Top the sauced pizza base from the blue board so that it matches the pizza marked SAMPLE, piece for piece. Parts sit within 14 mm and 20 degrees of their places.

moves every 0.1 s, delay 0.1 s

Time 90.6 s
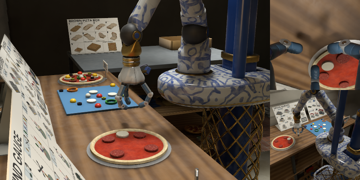C515 R495586538499600499530499404049t500467634i528516633m472517634e539462566

R484496563501530500500
R484498563501530499500
R484499563501531499500
R483500563501531500500
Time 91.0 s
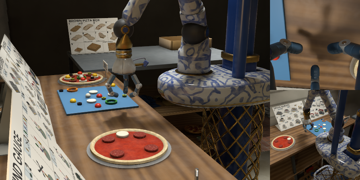C515 R488584566500600499485499401049t500467634i528516633m472517634e536457577

R484501562501530500500e487500512
R484502562501529500500e484503511
R484503562501527500500e480504513
R484504562501524500500e476507514
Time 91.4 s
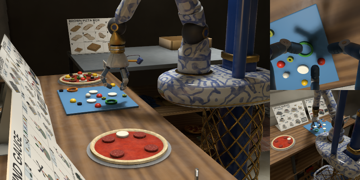C515 R480585593500600499443499418049t500467634i528516633m472517634e530457584

R484506560501521500500
R486508553501517501500
R489508544501511501500
R492508531501506500500
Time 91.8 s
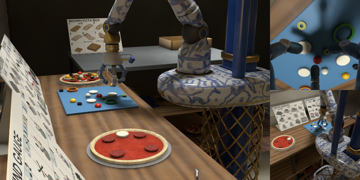C515 R474588618500600499421499438049t500467634i528516633m472517634e518460592

R495509519
R498506508
hold
hold
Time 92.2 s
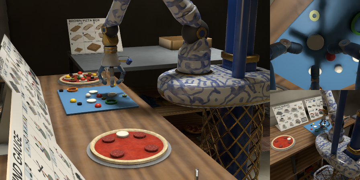C515 R472591626500600500419500441049t500467634i528516633m472517634e512464596

R500500500
R500502500
R500510499
R501518498
